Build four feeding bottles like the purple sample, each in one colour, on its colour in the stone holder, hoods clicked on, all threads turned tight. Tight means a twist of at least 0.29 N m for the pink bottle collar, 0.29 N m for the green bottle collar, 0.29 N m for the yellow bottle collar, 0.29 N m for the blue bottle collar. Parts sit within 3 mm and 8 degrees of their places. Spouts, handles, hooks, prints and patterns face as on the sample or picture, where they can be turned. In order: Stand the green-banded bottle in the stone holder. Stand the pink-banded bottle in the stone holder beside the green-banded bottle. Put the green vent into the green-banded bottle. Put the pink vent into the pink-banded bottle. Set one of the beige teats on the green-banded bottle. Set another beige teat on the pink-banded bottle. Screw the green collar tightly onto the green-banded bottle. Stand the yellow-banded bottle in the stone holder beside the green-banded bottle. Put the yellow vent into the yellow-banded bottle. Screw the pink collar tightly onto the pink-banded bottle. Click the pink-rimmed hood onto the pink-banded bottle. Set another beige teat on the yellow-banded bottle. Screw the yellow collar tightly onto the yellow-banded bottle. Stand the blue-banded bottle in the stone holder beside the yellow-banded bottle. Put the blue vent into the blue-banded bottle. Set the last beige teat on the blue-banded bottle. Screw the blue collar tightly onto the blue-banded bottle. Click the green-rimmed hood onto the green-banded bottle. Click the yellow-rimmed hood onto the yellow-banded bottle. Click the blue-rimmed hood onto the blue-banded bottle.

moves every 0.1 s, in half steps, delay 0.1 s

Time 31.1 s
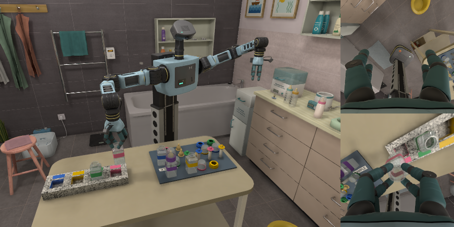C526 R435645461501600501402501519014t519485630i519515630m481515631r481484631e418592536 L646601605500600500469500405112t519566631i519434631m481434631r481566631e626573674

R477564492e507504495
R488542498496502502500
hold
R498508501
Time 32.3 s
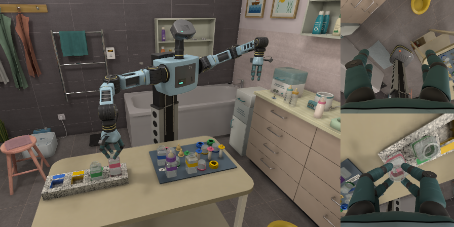C526 R431655459500600500402500521015t519484631i519516631m481515631r481484631e419592535 L646601605500600500469500405112t519566631i519434631m481434631r481566631e626573674

hold
R499510503
R499522503500502500500
R499536503
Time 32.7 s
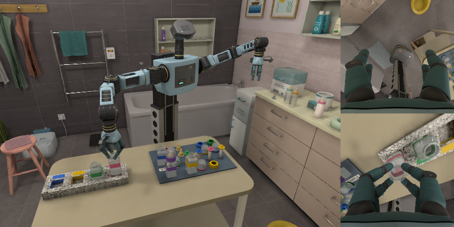C526 R431656459500600500402500521015t519484631i519516631m481515631r481484631e419592535 L647601605500600500469500405112t519566631i519434631m481434631r481566631e626573674

R499542503
R499538503
R499530503
R499516503500500500500
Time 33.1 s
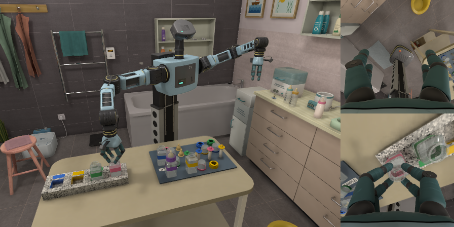C526 R431662459500600500403500522015t519484631i519516631m481515631r481484631e419593534 L646601605500600500469500405112t519566631i519434631m481434631r481566631e626573674

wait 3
Rt500504499i500495499m500494498r500506498
R501498502t500501499i500498499m500498499r500502499
R501494502t500499500i500501500m500501500r500499500
R502490504t500497500i500503500m500503500r500497500
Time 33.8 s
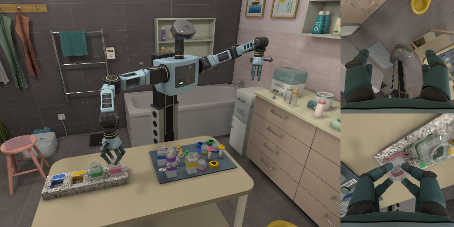C526 R431664459500600500403500522016t519484630i519516631m481516631r481483631e420593534 L647601605500600500469500405112t519566631i519434631m481434631r481566631e626573674

R502484504t500495500i500505500m500505500r500495500
R504476505t500491500i500509500m500509500r500491500
R511464506i500508500
R522454510i500505500m500505500r500496500
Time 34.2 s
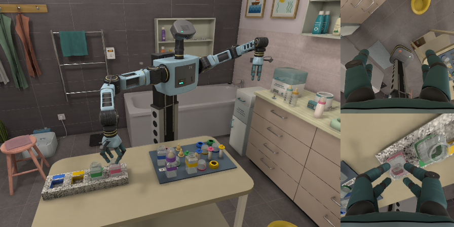C526 R431662460500600500403500522030t519477631i519523631m481523631r481477631e419592534 L646601605500600500469500405112t519566631i519434631m481434631r481566631e626573674

R544446516
R567444526
R594450537
R616458544
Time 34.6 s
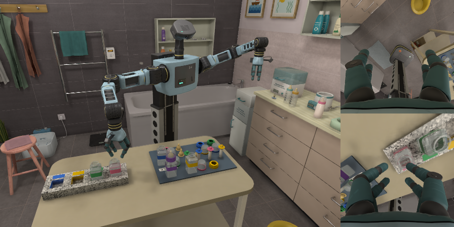C526 R439654462500600500402500522036t519474631i519526631m481526631r481474631e418592536 L646601605500600500469500405112t519566631i519434631m481434631r481566631e626573674

R636470551
R650478556
R657484560
R660488561
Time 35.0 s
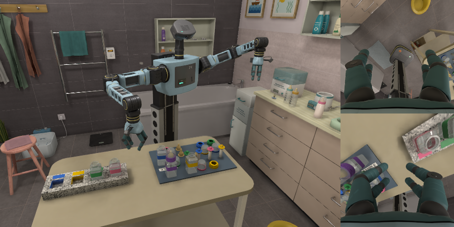C526 R460649469500600499403500522036t519474631i519526631m481526631r481474631e419591535 L647601605500600500469500405112t519566631i519434631m481434631r481566631e626573674

R661490563
R661492563
R661492563
R663496562e578494432 Le500502500
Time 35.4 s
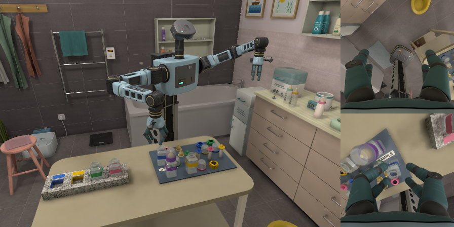C526 R485647478499600500403500522036t519474631i519526631m481526631r481474631e425591528 L647601605500600500469500405112t519566631i519434631m481434631r481566631e626573674

R660508561
R655524559
R635552552
R609576543
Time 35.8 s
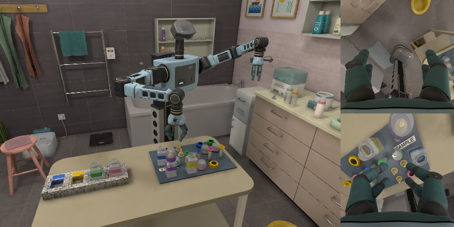C526 R510649487499600500403499522036t519474631i519526631m481526631r481474631e437590517 L647601605500600500469500405112t519566631i519434631m481434631r481566631e626573674

R574590532
R545588520
R523574512
R509554507
